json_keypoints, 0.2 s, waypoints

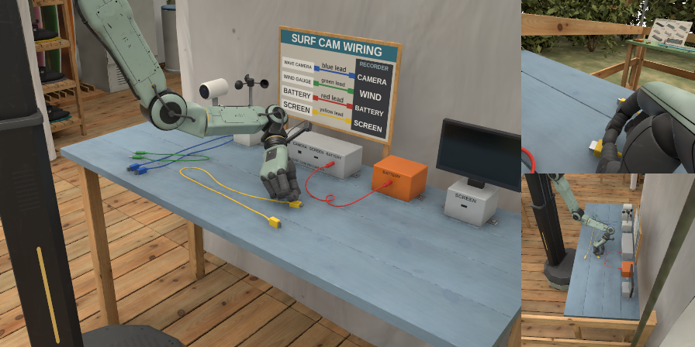R 527 -181 812, 19 -48 -86, -79 -59 16, 0, tips 23 49 128, 27 62 130, 8 54 77, -14 52 68. Base. Camera -167 -1259 1491, 43 80 -42, 88 -48 0
{"arm": {"points": [504.3, -123.5, 914.5, 534.9, -175.3, 810.2, 519.0, -187.2, 813.4], "thumb": [22.6, 48.9, 127.9], "index": [26.9, 62.5, 130.2], "middle": [8.2, 53.6, 76.6], "ring": [-13.6, 51.6, 67.9]}, "base": [0.0, 0.0, 0.000]}

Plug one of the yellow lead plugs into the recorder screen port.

{"arm": {"points": [500.2, -126.4, 914.4, 531.0, -178.1, 810.1, 514.8, -190.2, 813.3], "thumb": [22.6, 43.9, 126.9], "index": [25.9, 67.5, 129.2], "middle": [8.2, 52.6, 84.6], "ring": [-13.6, 48.6, 74.9]}}
